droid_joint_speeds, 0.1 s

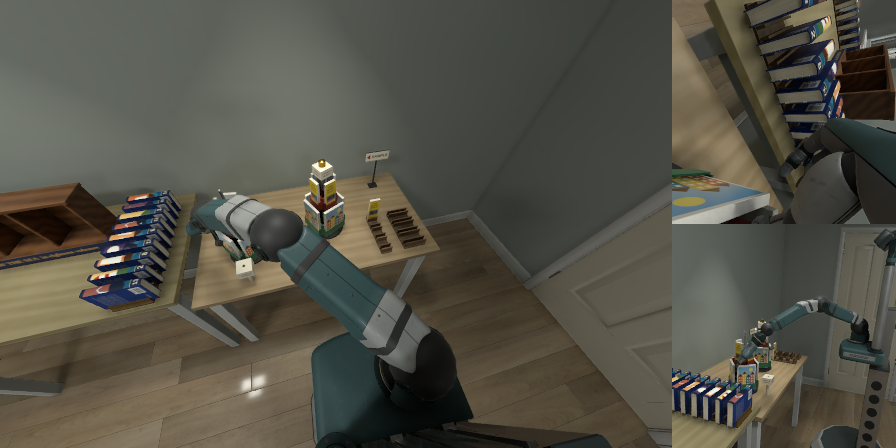R joints -46 61 60 17 -56, 609 546 204, 56 -13 -82, 4 99 -13, 31, tips 15 15 124, 16 78 126, 7 44 74. Torso joints 646. Base. Head -9 50. Camera 16 161 873, 63 -10 -77, -16 -99 0

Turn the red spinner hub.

[0.00, 0.16, -0.36, 0.33, -0.14, 0.68, 0.000, 0.000, 0.000, 0.000, 0.000, 0.000, 0.000, 0.000, 0.000, 0.000, 0.000, 0.000, 0.00, 0.00, 0.00]
